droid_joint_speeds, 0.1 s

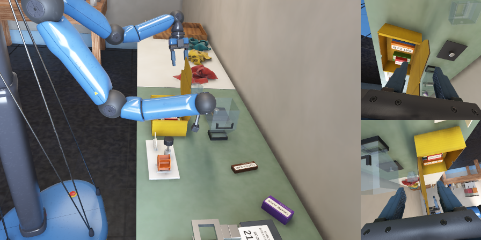R joints 22 26 77 58 -104 -83, 597 -230 209, 20 80 -56, -97 25 0, 66. L joints 1 45 65 26 -108 -91, 676 137 249, 1 -42 -91, 99 -13 7, 54. Torso joints 746. Base. Camera 103 -1212 837, 35 77 -54, 93 -36 9

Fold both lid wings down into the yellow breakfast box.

[0.00, 0.00, 0.00, 0.00, 0.00, 0.00, 0.30, 0.01, 0.46, -0.99, -0.04, 0.14, -0.46, 0.42, -0.001, 0.000, 0.000, 0.00]
